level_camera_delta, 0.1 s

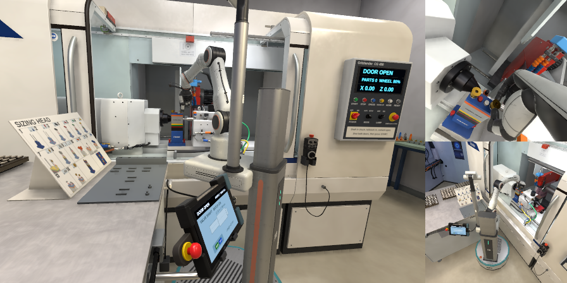R -240 108 1643, -3 100 5, -17 -5 98, 10, tips 23 43 155, 25 86 158, 9 63 98, -14 59 87, -30 58 79. Base. Camera 1273, 1 20 98, 100 -4 0

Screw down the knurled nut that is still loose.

R499500499500500500506t499496500i502504500m500500499r500500500l501500499 B500500500
